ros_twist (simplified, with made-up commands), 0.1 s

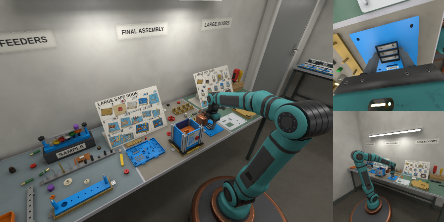R 409 -225 19, 0 0 -100, -97 23 0, 55. Base. Camera 13 672 771, 56 -61 -56, -73 -68 1

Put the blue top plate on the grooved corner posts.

twist: {linear: {x: 0.009, y: 0.006, z: 0.089}, angular: {x: 0.00, y: 0.00, z: 0.00}}
gripper: {position: 0.045}
cmd_vel: {linear: {x: 0.000, y: 0.000}, angular: {z: 0.00}}
